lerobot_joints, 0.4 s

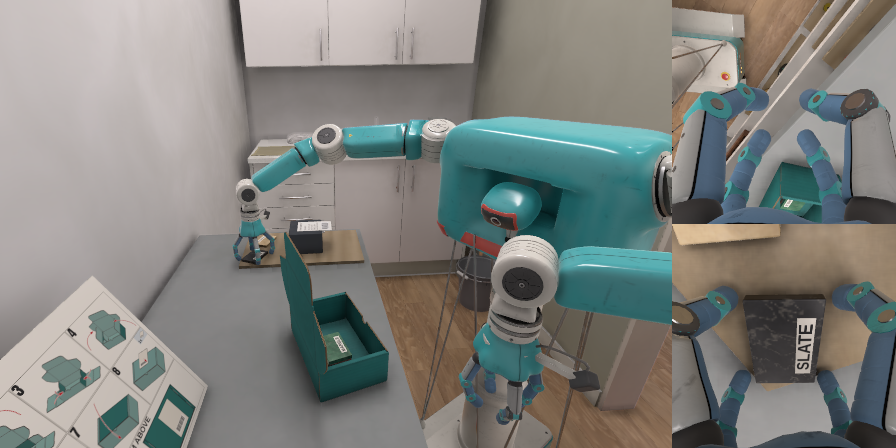R joints 69 68 -106 46 124 -60 -96, 484 -617 824, 0 1 -100, 20 98 1, 89, tips 0 -51 123, 53 0 123, 0 51 123, -51 0 123. L joints 78 56 -76 106 -92 83 116, 447 214 938, 0 0 -100, 63 77 1, 36, tips 0 25 123, 24 0 123, 0 -25 123, -25 0 123. Torso joints 458. Base. Camera 838 394 1374, -51 -76 -40, -83 56 -1
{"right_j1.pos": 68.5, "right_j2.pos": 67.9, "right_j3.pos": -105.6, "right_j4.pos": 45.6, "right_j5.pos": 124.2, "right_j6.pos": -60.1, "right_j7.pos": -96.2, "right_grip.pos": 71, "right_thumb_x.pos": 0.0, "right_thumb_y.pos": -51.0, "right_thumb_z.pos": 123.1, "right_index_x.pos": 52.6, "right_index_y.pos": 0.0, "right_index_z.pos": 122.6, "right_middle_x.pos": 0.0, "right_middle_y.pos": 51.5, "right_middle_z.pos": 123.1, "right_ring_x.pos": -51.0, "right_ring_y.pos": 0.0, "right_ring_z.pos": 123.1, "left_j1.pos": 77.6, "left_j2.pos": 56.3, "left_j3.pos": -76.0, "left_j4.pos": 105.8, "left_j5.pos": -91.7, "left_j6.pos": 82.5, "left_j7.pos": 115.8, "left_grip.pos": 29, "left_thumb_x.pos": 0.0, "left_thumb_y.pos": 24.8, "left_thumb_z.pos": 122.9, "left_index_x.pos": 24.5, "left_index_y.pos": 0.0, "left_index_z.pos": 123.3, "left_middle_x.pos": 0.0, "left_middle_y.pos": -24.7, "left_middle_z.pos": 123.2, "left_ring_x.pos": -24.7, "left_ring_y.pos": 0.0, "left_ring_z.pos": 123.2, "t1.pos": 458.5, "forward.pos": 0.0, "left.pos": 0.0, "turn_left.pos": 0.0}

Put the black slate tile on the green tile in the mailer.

{"right_j1.pos": 68.3, "right_j2.pos": 67.7, "right_j3.pos": -105.5, "right_j4.pos": 45.6, "right_j5.pos": 124.3, "right_j6.pos": -59.6, "right_j7.pos": -96.1, "right_grip.pos": 47, "right_thumb_x.pos": 0.0, "right_thumb_y.pos": -43.3, "right_thumb_z.pos": 123.2, "right_index_x.pos": 38.8, "right_index_y.pos": 0.0, "right_index_z.pos": 122.7, "right_middle_x.pos": 0.0, "right_middle_y.pos": 37.7, "right_middle_z.pos": 123.2, "right_ring_x.pos": -39.3, "right_ring_y.pos": 0.0, "right_ring_z.pos": 123.1, "left_j1.pos": 77.7, "left_j2.pos": 56.2, "left_j3.pos": -76.1, "left_j4.pos": 105.6, "left_j5.pos": -91.6, "left_j6.pos": 82.6, "left_j7.pos": 115.7, "left_grip.pos": 29, "left_thumb_x.pos": 0.0, "left_thumb_y.pos": 25.0, "left_thumb_z.pos": 123.0, "left_index_x.pos": 24.8, "left_index_y.pos": 0.0, "left_index_z.pos": 123.4, "left_middle_x.pos": 0.0, "left_middle_y.pos": -25.0, "left_middle_z.pos": 123.3, "left_ring_x.pos": -25.1, "left_ring_y.pos": 0.0, "left_ring_z.pos": 123.3, "t1.pos": 458.3, "forward.pos": 0.0, "left.pos": 0.0, "turn_left.pos": 0.0}
